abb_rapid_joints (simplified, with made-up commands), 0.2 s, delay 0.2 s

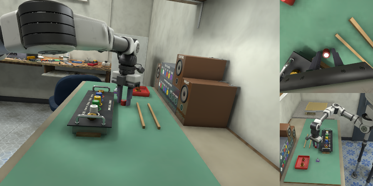R joints 46 104 -92 104 -76 85 13, 728 53 33, -1 -1 -100, 70 -71 0, 35. Torso joints 571. Base. Camera 579 -616 272, 29 92 -27, 95 -27 12
MoveAbsJ [46.5,104.3,-91.6,104.5,-76.4,85.5,12.7], v10, fine, tool0;
g_MoveTo 34.9;
Set_torso [570.9];
Set_base [0.0,0.0,0.0];

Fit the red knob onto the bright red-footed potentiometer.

MoveAbsJ [46.5,104.3,-91.6,104.6,-76.4,85.4,12.7], v10, fine, tool0;
g_MoveTo 0.0;
Set_base [0.1,-0.1,0.0];
